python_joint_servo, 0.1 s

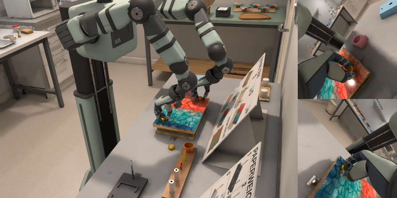R joints 115 -12 12 91 -3 -60 -166, 380 -101 69, -1 0 -100, -100 -10 1, 16, tips 13 25 104, 18 54 105, 3 54 104, -10 49 102. L joints 97 1 42 62 68 -62 148, 436 118 67, -1 -2 -100, 100 9 -1, 16, tips 13 -24 104, 17 -53 105, 3 -53 105, -10 -48 102. Torso joints 777. Base. Camera 903 -893 700, -52 70 -49, 82 56 -7
right.servo_j([1.999, -0.209, 0.204, 1.584, -0.051, -1.044, -2.895])
right.gripper.move(0.016)
right.move_thumb(0.013, 0.025, 0.104)
right.move_index(0.018, 0.054, 0.105)
right.move_middle(0.003, 0.054, 0.104)
right.move_ring(-0.010, 0.049, 0.102)
left.servo_j([1.694, 0.023, 0.726, 1.087, 1.191, -1.083, 2.584])
left.gripper.move(0.016)
left.move_thumb(0.013, -0.024, 0.104)
left.move_index(0.017, -0.053, 0.105)
left.move_middle(0.003, -0.053, 0.105)
left.move_ring(-0.010, -0.048, 0.102)
torso.move(0.777)
base.move(0.000, 0.000, 0.000)

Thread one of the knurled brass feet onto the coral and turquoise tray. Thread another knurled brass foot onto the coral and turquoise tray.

right.servo_j([2.011, -0.208, 0.208, 1.590, -0.053, -1.048, -2.892])
right.gripper.move(0.001)
right.move_thumb(0.015, 0.044, 0.097)
right.move_index(0.017, 0.041, 0.100)
right.move_middle(0.004, 0.048, 0.102)
right.move_ring(-0.010, 0.050, 0.102)
left.servo_j([1.694, 0.023, 0.725, 1.087, 1.191, -1.084, 2.583])
left.gripper.move(0.002)
left.move_thumb(0.014, -0.044, 0.098)
left.move_index(0.017, -0.040, 0.100)
left.move_middle(0.004, -0.046, 0.102)
left.move_ring(-0.010, -0.049, 0.102)
